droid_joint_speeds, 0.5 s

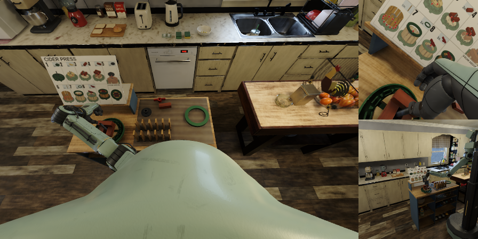R joints -59 36 68 -31 -84 53, 517 541 1006, 0 -4 -100, 100 5 0, 41, tips 20 27 148, 30 87 150, 8 86 150, -14 51 70. Torso joints 780. Base. Camera 96 3 1743, 50 1 -87, 3 -100 0

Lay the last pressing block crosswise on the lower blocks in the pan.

[0.08, -0.19, 0.38, 0.10, -0.05, -0.38, 0.64, 0.000, 0.000, 0.000, 0.000, 0.000, 0.000, 0.000, 0.000, 0.000, 0.000, -0.005, 0.014, 0.000, 0.000, 0.000, 0.000]
